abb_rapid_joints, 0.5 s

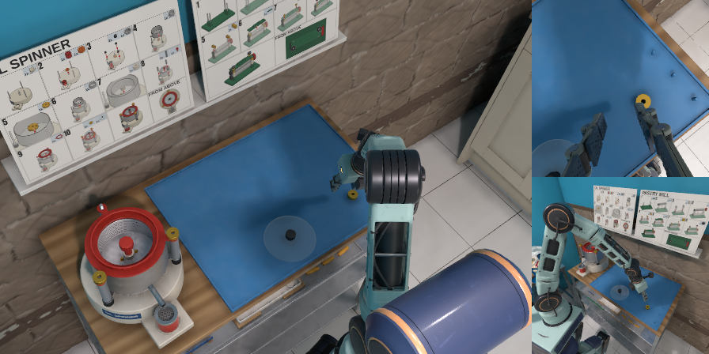R joints 33 22 -23 120 31 25 -40, 342 -379 110, 24 -20 -95, -63 -77 0, 45. Torso joints 303. Base. Camera -3 526 1445, 32 -48 -82, -78 -62 6
MoveAbsJ [32.7,21.6,-23.2,120.3,30.9,24.8,-40.4], vmax, fine, tool0;
g_MoveTo 45.2;
Set_torso [302.7];
Set_base [0.0,0.0,0.0];

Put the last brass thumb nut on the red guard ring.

MoveAbsJ [54.6,27.8,-8.4,117.0,45.2,23.6,-76.5], vmax, fine, tool0;
Set_base [-0.1,0.0,0.0];
